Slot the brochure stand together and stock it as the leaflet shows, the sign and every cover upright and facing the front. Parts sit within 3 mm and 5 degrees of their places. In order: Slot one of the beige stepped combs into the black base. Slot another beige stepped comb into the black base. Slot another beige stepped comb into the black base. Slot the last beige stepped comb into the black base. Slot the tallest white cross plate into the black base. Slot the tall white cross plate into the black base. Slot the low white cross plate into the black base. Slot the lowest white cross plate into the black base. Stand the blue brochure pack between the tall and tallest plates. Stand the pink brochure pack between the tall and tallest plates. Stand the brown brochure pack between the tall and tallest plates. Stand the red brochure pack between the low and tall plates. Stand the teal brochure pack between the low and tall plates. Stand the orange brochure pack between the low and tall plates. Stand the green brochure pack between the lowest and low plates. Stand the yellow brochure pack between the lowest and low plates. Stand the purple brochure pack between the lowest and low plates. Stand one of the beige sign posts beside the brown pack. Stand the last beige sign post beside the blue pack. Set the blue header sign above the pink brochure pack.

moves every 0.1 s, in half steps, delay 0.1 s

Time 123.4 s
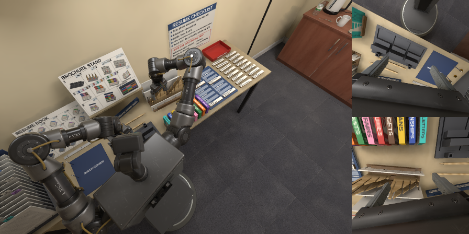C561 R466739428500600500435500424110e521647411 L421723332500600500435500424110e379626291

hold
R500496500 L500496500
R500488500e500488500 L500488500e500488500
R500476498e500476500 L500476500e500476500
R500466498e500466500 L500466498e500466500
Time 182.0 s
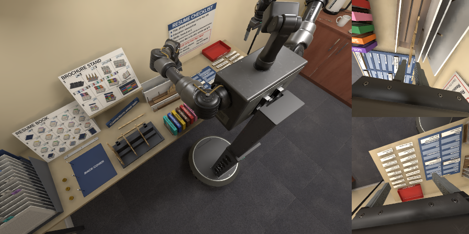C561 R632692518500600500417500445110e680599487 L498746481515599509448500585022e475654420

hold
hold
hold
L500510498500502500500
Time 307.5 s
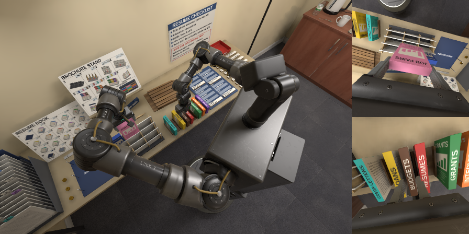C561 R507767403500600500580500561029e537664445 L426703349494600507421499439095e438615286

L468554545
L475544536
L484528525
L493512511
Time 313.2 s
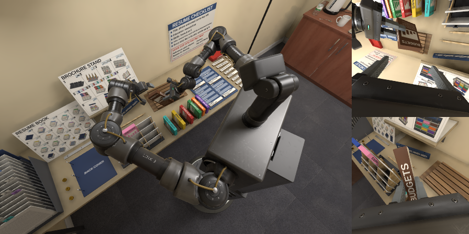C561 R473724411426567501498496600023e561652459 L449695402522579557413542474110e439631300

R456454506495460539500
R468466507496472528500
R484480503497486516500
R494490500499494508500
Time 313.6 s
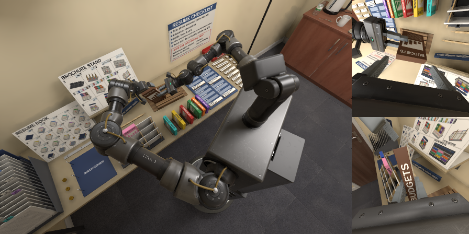C561 R464716412414546477472494596023e572659462 L450694402523579557413543475110e439631300

hold
hold
hold
hold
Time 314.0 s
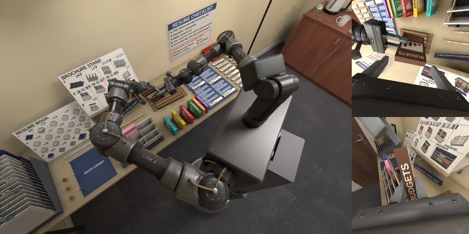C561 R463715412413543475469493595023e572660462 L450694402523579557413543475110e439631300

L503508508
L505518514500498500500
L510532521
L510538527
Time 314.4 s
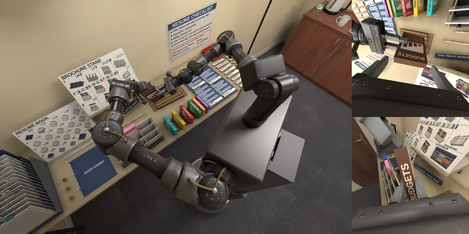C561 R463715412413543475469493595023e572660462 L450697404522579558413543475110e440633302

L510532523
L507520515
L502508506
L502502500502500500460
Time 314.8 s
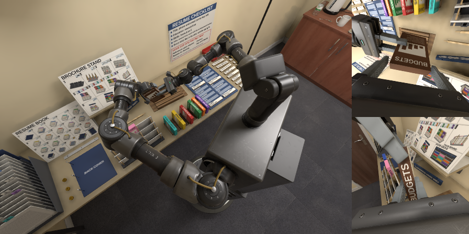C561 R463715412413543475469493595023e572660462 L452704409523579557413543475110e442637307

L500498498502500500460
L500498498500500500460
L500498500500500500460
R502500500500500500520 L500500500500500500490
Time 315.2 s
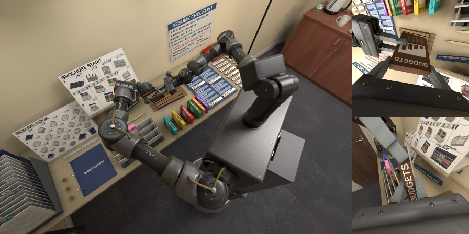C561 R463715412413543475469493595023e572660462 L452704409523578558413543475095e442638307

L502500500500500500490
L500498498500500500490
hold
R502500500 L500496498500498500500
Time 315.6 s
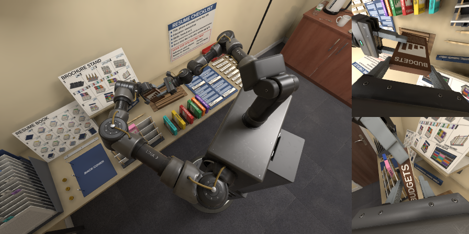C561 R463714412413543475469493595043e572660462 L452704409523579558413543475095e442638307

R514502503500504498500 L499498492498498502500
R531504505501508494500 L495500482497496506500
R553518508503520482500 L486506455493486515500
R571534508504532472500 L478510426488478523500e480472455
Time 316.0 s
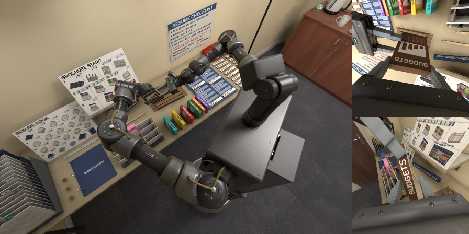C561 R467716413414546479474494596043e575659463 L451704406517581557413539471095e441637306

R573554504503542462500 L472510406482474526500e484462457
R564570499500546456500 L469510398480472528500e491458467
R558576497498548456486 L470514406480474526500e499464482
R556574499497548458500e387486465 L472516424482478520500e503474492
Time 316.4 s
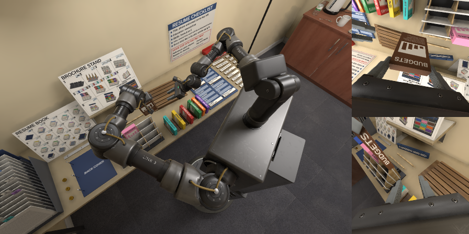C561 R483728414428569504503497600043e571655462 L445707386489588546415516450095e438630297

R556572501493546458500e390504455 L475516440483482515500e504482504
R566580499486552455500e391506449 L479524464487488511500
R576586496480560451500 L483534489493492507500
R581590489474564450500 L488534503
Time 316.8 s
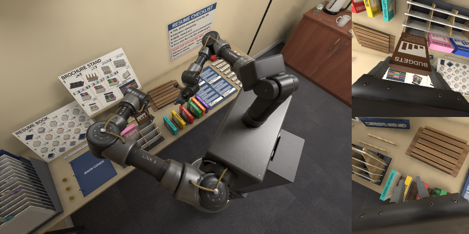C561 R496745413458589518538499592029e549655454 L440712376475590535420501440095e439626297

R579590485468562452500 L491522509
R569578484469554462500 L497512506
R555560485472542472500
R537538489479528484500
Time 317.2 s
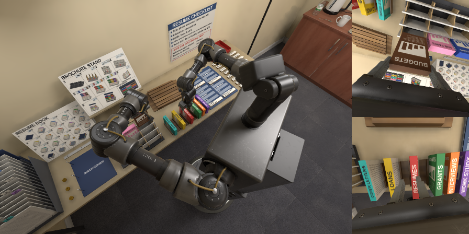C561 R511763410493599507573500568029e545663450 L438717377474591534421500439095e439630299

R520520494489516493500
R508508497496506496500 L500496498
hold
hold
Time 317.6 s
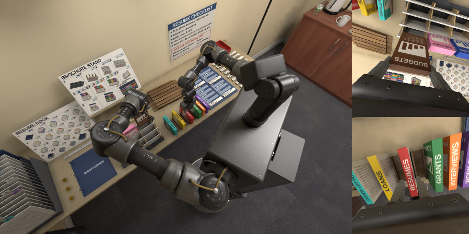C561 R515767409500600500580501560029e548667451 L438716377474590534421500439095e439630299

hold
hold
hold
hold
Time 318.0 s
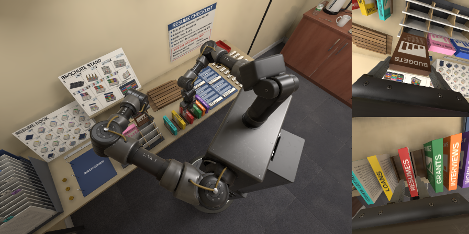C561 R515767409500600500580500560029e548667451 L438716377474591534421500439095e439630299

R500498498
L502496500
L502496500
hold
hold
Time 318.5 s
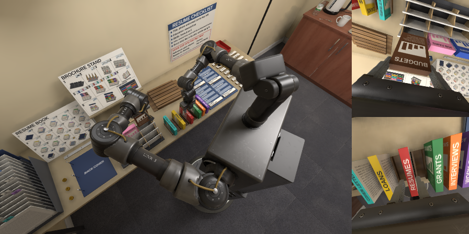C561 R515767409500600500580500560029e548667451 L438716377474591534421501439095e439630300

R500510498 L500506500
R500524498500500498500 L502514500
R500540500 L502526500
R500546500 L500534500
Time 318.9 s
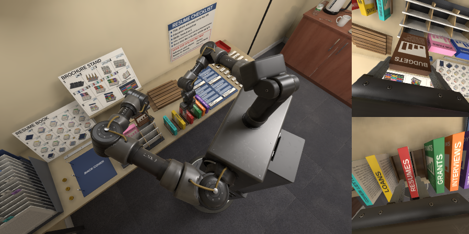C561 R515769409500600500580500560029e548669451 L438718377474590534421500439095e439631300

R500538500e495520490 L500548500
R502526500 L502556500
R500512500 L502562498e501540510
L500560498e501536512
